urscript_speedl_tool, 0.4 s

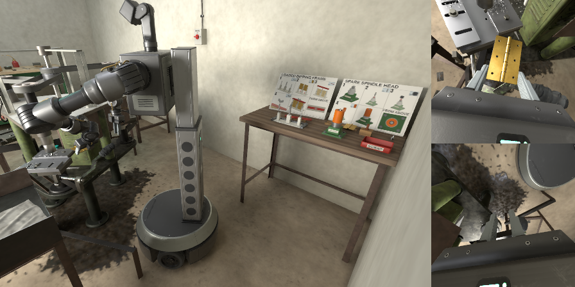R -654 579 1344, -8 99 -12, 83 0 -55, 26. L -772 602 1131, -57 75 34, 51 0 86, 62. Base. Camera 1330, 0 44 90, 100 0 0

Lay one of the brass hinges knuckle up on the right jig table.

speedl(in_tool([0.000, 0.000, 0.000, 0.00, 0.00, 0.00]), a=5) # right
rq_move(196) # right
speedl(in_tool([0.029, -0.018, 0.121, 0.47, 0.01, -0.52]), a=5) # left
rq_move(123) # left
set_base([0.000, 0.000, 0.000])
